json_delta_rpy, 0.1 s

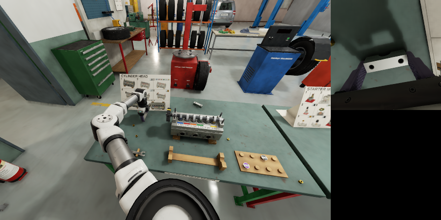R 829 261 823, 1 1 -100, 100 -7 1, 80. Base. Camera 251 12 1477, 71 10 -69, 14 -99 0

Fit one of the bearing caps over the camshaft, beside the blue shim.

{"arm": {"position": {"x": 0.0, "y": 0.0, "z": 5.0}, "grip": 0.64}}
